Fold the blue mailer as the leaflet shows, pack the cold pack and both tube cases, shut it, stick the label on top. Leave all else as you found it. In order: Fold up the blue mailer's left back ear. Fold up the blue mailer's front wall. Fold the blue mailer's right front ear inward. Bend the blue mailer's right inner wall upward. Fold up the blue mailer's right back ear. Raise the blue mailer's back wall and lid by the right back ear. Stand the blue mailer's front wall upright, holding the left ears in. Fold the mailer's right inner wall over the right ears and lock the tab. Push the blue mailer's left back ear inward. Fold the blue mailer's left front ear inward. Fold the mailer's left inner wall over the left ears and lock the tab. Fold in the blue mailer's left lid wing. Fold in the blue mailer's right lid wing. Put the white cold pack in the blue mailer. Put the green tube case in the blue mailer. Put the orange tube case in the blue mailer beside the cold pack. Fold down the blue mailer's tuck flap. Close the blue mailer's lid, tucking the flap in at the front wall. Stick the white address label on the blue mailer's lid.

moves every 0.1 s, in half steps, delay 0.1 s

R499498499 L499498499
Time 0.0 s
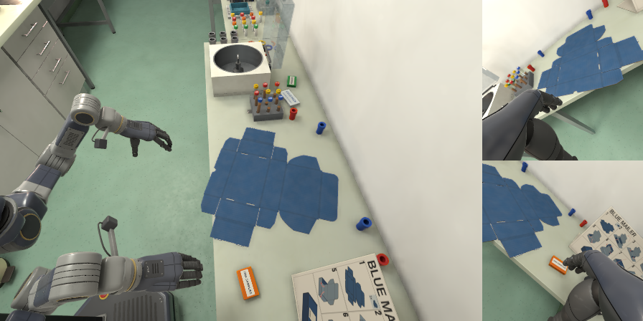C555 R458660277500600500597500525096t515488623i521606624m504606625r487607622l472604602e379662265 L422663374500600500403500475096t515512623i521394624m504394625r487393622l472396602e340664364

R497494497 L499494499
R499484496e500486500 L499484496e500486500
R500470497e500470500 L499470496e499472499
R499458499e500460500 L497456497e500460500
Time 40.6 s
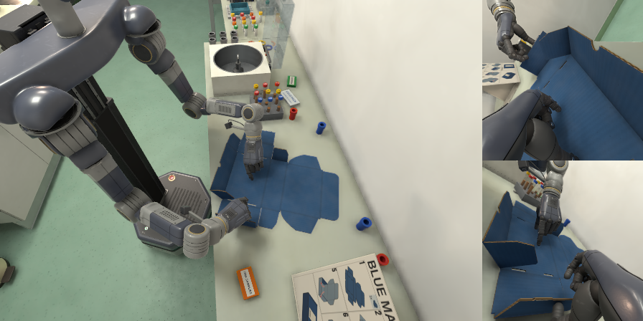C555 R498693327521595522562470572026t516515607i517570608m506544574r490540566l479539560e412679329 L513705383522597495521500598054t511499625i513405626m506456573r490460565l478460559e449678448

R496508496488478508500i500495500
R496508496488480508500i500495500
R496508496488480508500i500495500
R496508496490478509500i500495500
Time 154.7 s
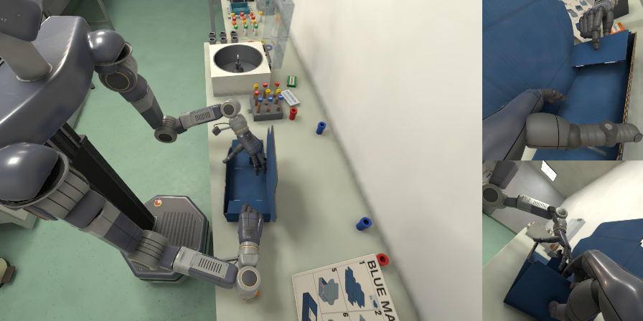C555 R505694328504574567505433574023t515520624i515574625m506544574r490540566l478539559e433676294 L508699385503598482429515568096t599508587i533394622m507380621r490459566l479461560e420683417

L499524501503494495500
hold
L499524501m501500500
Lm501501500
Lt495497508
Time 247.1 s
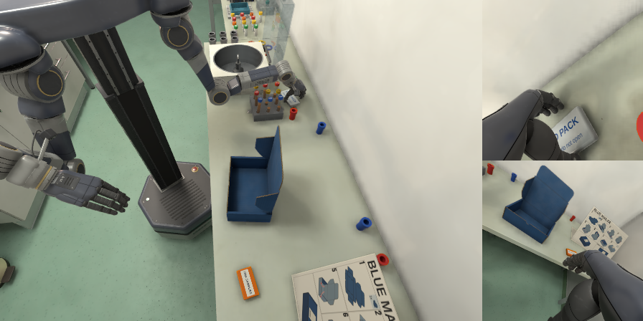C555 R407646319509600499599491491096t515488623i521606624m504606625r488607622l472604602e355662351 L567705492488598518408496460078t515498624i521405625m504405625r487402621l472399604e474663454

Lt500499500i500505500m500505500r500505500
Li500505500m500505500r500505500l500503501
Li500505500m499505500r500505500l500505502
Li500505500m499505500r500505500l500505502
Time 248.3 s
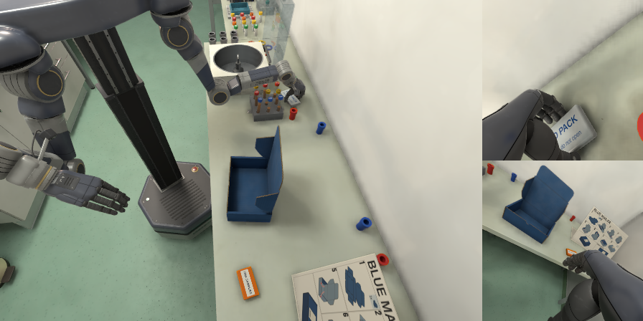C555 R407646319509600499599491491096t515488623i521606624m504606625r488607622l472604602e355662351 L567705493489598518408496460057t515496624i521424625m504424625r488421621l472415609e474663454

L497496500i500505500m500505500r500505500l500505500
L497482500t500496500i501500500m500499500r500506500l500507500
L499462499t500485500i500503499m500501499r500506500l500510500
L500442497t501475499i500508498m500503499
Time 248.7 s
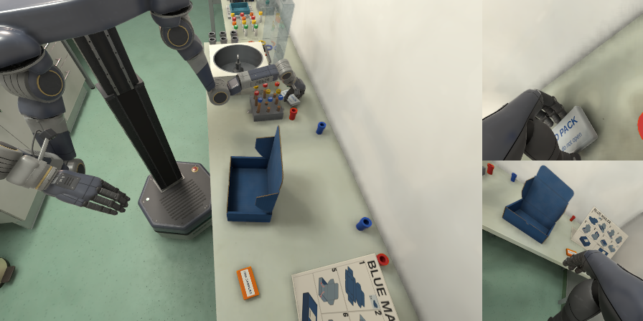C555 R407646319509600499599491491096t515488623i521606624m504606625r488607622l472604602e355662351 L567701492489598518408497460055t515495624i521425625m504425625r488428621l472423609e475662454

L502430493t501471497i499514497m500508498
L503426489t501474497i499516497
L504426486t502474496i499521496m501509498r500502500l500503500
L503430479
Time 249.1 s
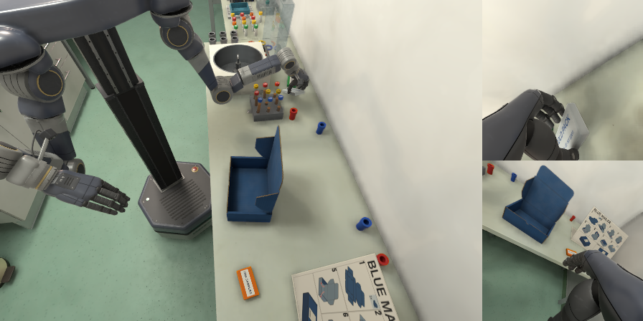C555 R407646319509600499599491491096t515488623i521606624m504606625r488607622l472604602e355662351 L568688490489598518408497460051t515490624i521423625m503426625r488430621l473428609e477661454

L502436466r500502500
L503442455
L502444448
L502444442
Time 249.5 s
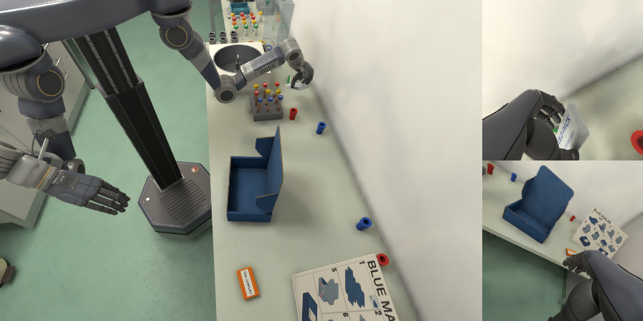C555 R407646319509600499599491491096t515488623i521606624m504606625r488607622l472604602e355662351 L569674482489598518408497460051t515491624i522424626m504427625r488433621l473431609e482659453

L500450443
L499468466
L499488490
hold
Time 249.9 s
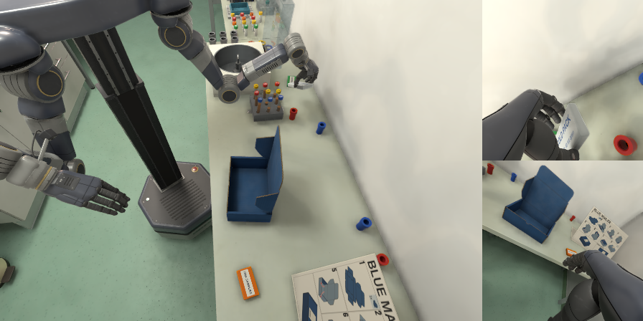C555 R407646319509600499599491491096t515488623i521606624m504606625r488607622l472604602e355662351 L570666473489598518408497460051t515491624i522424626m504427625r488433621l473431609e486657451

hold
hold
hold
L491490457500510500500
L484482415500522500500t503473496i498519496
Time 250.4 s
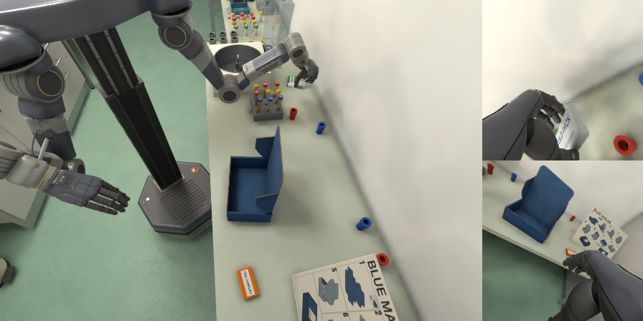C555 R407646319509600499599491491096t515488623i521606624m504606625r488607622l472604602e355662351 L570666472489598518408496461051t515491624i522424626m504427625r488433621l473431609e486657450

L480480397500528500500e490506485
L479480401500526500500
L474482414500526500500
L467486424499528501500
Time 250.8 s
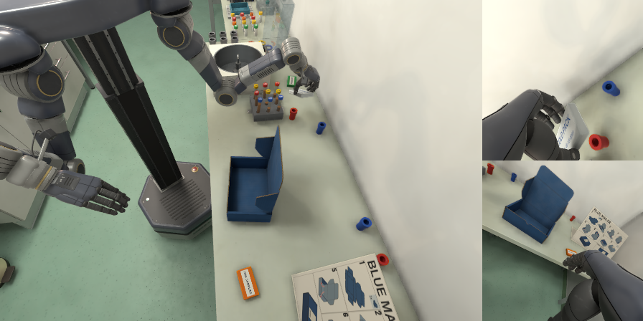C555 R407646319509600499599491491096t515488623i521606624m504606625r488607622l472604602e355662351 L566662450493598520402497480051t516491624i521424626m504427625r488433621l473431609e484658446

L452490441499532501500
L436494455500536500500
L428498468500536500500
L424498474499536501500
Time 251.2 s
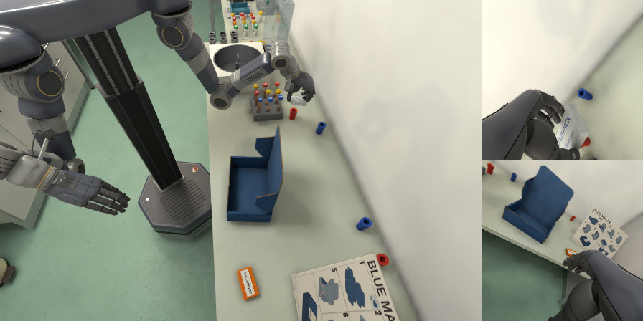C555 R407646319509600499599491491096t515488623i521606624m504606625r488607622l472604602e355662351 L555661438498598521400497505051t516491624i521424626m504427625r488433621l473431609e475663445

L423498477499536501500
L426500477500536500500
L426500477500538500500
L423500477499538501500
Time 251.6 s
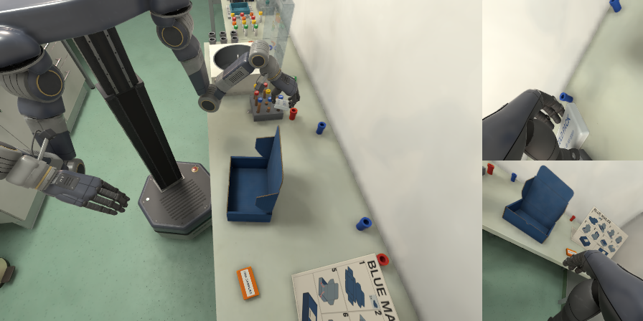C555 R407646319509600499599491491096t515488623i521606624m504606625r488607622l472604602e355662351 L539661432504598521406497533051t516491624i521424626m504427625r488433621l473431609e462666446

L423500477499536501500
L426500477501536501500
L426500477501536501500
L426500477499536501500
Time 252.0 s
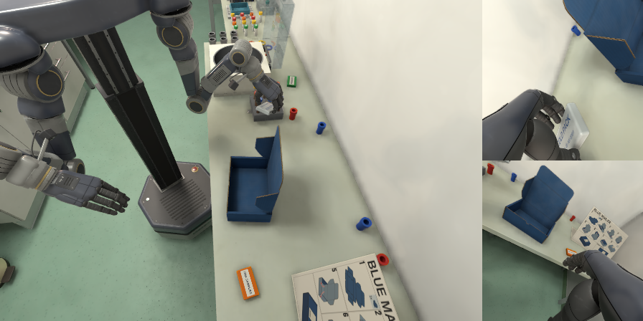C555 R407646319509600499599491491096t515488623i521606624m504606625r488607622l472604602e355662351 L524661427509598519417497555051t516491624i521424626m504427625r488433621l473431609e453668446

L425500476499536501500
L427500472500536500500
L433502464500536500500
L439504455499536501500
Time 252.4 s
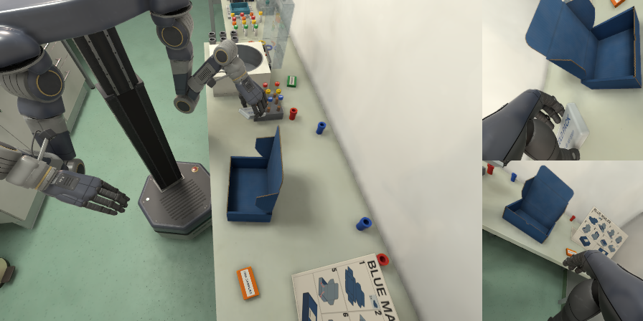C555 R407646319509600499599491491096t515488623i521606624m504606625r488607622l472604602e355662351 L506661420515598516438497578051t516491624i521424626m504427625r488433621l473431609e437667447

L444504446500536503500
L448506439501536501500
L453506432500536500500
L456504427499536501500
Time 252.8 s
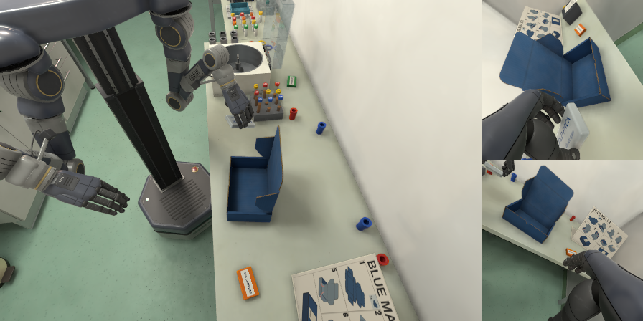C555 R407646319509600499599491491096t515488623i521606624m504606625r488607622l472604602e355662351 L496662409518598512459496591051t516491624i521424626m504427625r488433621l473431609e433667449

L470504422499532501500t501474496
L484504415500530500500
L493502408499528499500
L500502406497526500500
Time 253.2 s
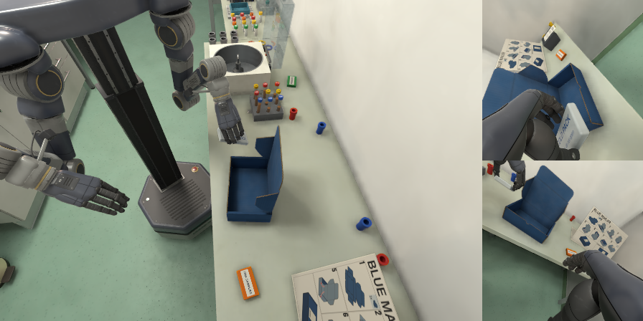C555 R407646319509600499599491491096t515488623i521606624m504606625r488607622l472604602e355662351 L489663390520598508484496599051t516491624i521424626m504427625r488433621l473431609e442668449

L512506414499522501500e581496473
L525512429499518501500e568492477
L542524457497510500500e539494489
L553534482497504500500e513498499
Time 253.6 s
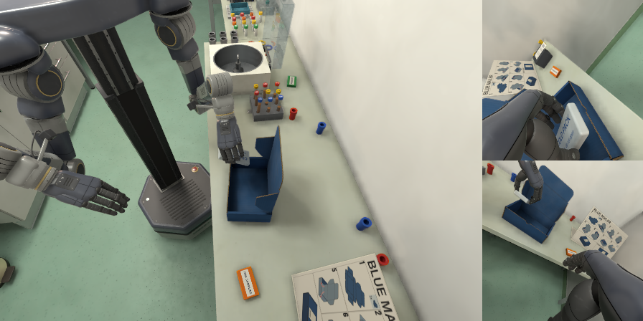C555 R407646319509600499599491491096t515488623i521606624m504606625r488607622l472604602e355662352 L492665371521598504501496600051t516491624i521424626m504427625r488433621l473431609e460667444

L550548499
L535560503
L522568507
L512566508
